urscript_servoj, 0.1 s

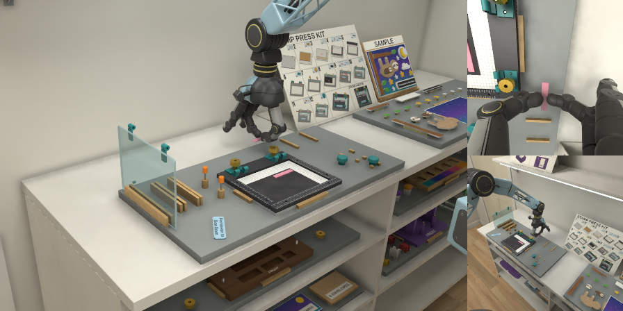R joints -20 50 -4 81 5 48 -2, 810 237 913, 0 0 -100, 96 29 0, 4, tips 0 -15 158, 30 108 170, 0 12 160, -30 106 171. Torso joints 539. Base. Camera -283 802 1439, 83 -37 -43, -39 -92 3
servoj([-0.3553, 0.8809, -0.0771, 1.4187, 0.0787, 0.8408, -0.0435])
rq_move(248)
set_thumb([0.000, -0.015, 0.158])
set_index([0.030, 0.108, 0.170])
set_middle([0.000, 0.012, 0.160])
set_ring([-0.030, 0.106, 0.171])
set_torso([0.539])
set_base([0.000, 0.000, 0.0000])

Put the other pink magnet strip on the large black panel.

servoj([-0.4010, 0.7962, -0.0805, 1.5389, 0.0761, 0.7801, -0.0051])
rq_move(255)
set_thumb([0.000, -0.013, 0.157])
set_index([0.030, 0.114, 0.166])
set_middle([0.000, 0.008, 0.158])
set_base([0.000, 0.000, -0.0002])
